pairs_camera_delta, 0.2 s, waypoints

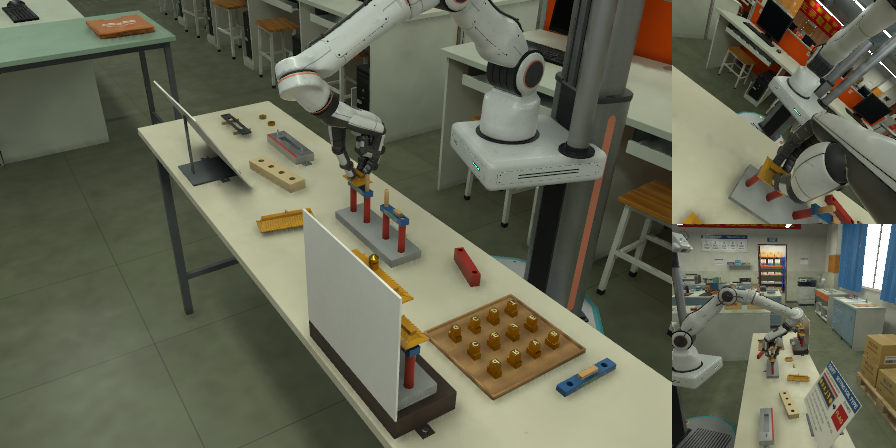R 50 -127 1446, 9 85 52, 85 -33 40, 9, tips 21 51 177, 33 82 178, 9 81 178, -15 61 79, -31 60 72. Base. Camera 781, -2 -86 -52

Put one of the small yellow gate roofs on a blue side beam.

position x=+0 y=+1 z=+1 rotation rx=+0.0 ry=+0.1 rz=+0.0 grip=+4 thumb thumb_x=+0 thumb_y=-2 thumb_z=+0 index index_x=+0 index_y=+1 index_z=-1 middle middle_x=+0 middle_y=+3 middle_z=+0 ring ring_x=+0 ring_y=+0 ring_z=+0 little little_x=+1 little_y=+0 little_z=+0 | base forward=+0 left=+0 turn_left=+0.0
